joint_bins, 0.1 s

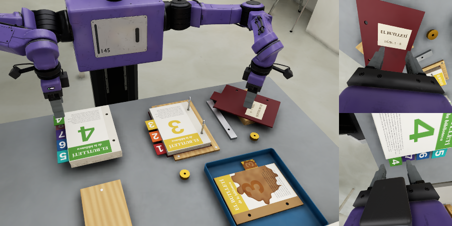R joints 150 71 45 135 -35 -106 0, 354 -249 110, 1 1 -100, 100 -1 1, 58. L joints 97 80 91 110 -45 -120 -65, 451 388 76, 0 0 -100, 70 -71 0, 58. Torso joints 616. Base. Camera 1090 -183 726, -68 28 -68, 33 94 6

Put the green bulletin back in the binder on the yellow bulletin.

127 129 127 129 125 129 128 158 128 128 128 128 128 128 128 158 128 128 128 128
